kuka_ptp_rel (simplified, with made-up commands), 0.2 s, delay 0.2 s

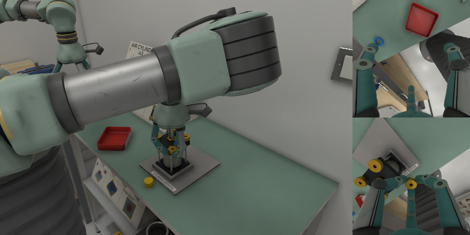R joints 103 34 -115 110 -109 82 34, 462 -154 136, 0 0 -100, -96 -28 0, 21, tips 0 -19 146, 16 9 146, -16 9 147. L joints 105 55 -99 122 -115 106 -57, 411 254 223, 0 0 -100, 0 -100 0, 142, tips 0 82 147, 71 -41 147, -71 -41 147. Torso joints 386. Base. Camera 81 -571 566, 60 63 -50, 71 -70 -3

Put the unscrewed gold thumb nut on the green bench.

R: PTP_REL {A1 -1.53, A2 2.63, A3 -1.77, A4 1.91, A5 -2.68, A6 -1.88, A7 1.48}
R: GRIP(5.9)
